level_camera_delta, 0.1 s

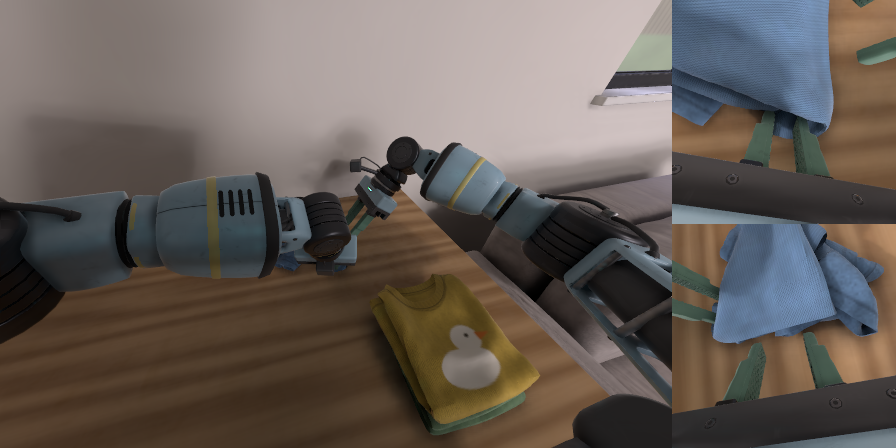R 38 358 444, -56 82 -15, -27 0 96, 42. L -17 387 344, 1 90 44, 100 0 -4, 21. Base. Head -16 38. Camera 1164, 0 62 78, 100 0 0

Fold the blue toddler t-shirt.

R500500500 L504504495499500500490 B500500500
